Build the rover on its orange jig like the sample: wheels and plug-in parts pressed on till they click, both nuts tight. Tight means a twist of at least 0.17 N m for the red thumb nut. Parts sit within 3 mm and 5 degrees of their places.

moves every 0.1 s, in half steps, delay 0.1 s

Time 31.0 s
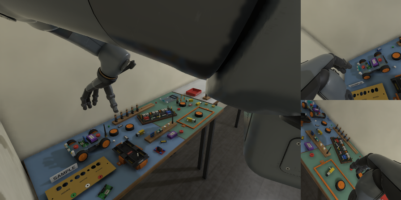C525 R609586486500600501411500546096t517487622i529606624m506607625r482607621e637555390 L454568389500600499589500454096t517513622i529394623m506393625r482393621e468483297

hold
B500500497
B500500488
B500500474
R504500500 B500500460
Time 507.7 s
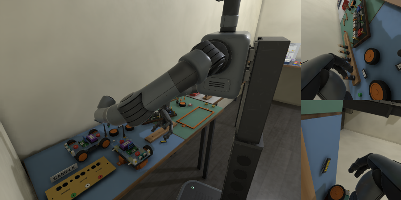C525 R510638439436544437571502429074t517501624i528592625m506592624r487540567e599592521 L440633465458588523452501412076t517499624i528408624m506407624r487460566e488560366

L493540500
L500518500
hold
hold
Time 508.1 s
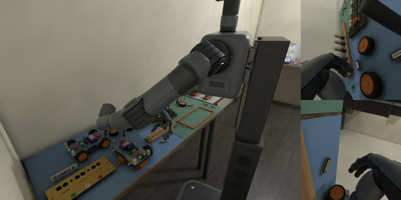C525 R510638439436544437571502429074t517501624i528592625m506592624r487540567e599592521 L436642466455587521458500409076t517499624i528408624m506407624r487460566e490565369

L510512492
L517524487497500501500
L516530489
L508528495
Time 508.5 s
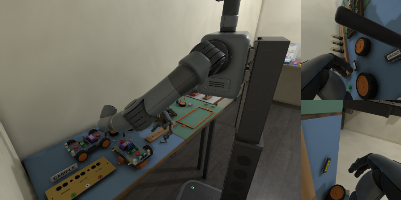C525 R510638439436544437571502429074t517501624i528592625m506592624r487540567e599592521 L438645464455587520458499409076t517499624i528408624m506407624r487460566e491566368

L503528499
L500526500
L502516501
hold
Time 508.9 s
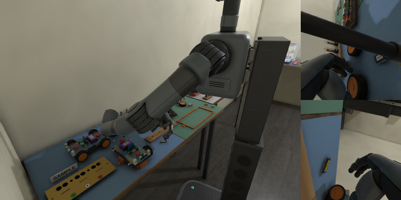C525 R510638439436544437571502429074t517501624i528592625m506592624r487540567e599592521 L439650464455587520458499409076t517499624i528408624m506407624r487460566e493569370

hold
Lt500498500i500504500m500503500
Lt500492500i499510500m500509500
Lt500488500i499513500m500512500
Lt500489500i499506500m500511500
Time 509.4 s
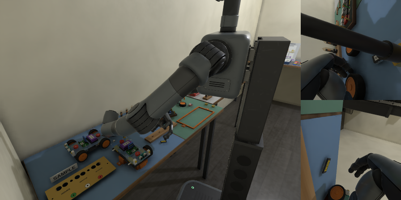C525 R510638439436544437571502429074t517501624i528592625m506592624r487540567e599592521 L439651463455587520458499409069t517497624i527412624m506411625r487460566e493570370

Lt500497500i500505500m500505500
Lt501493500i500505500m500503499
Lt502470495i499516498m500513497r500499498
L500500500t505451485i498525495m500522493r500500497
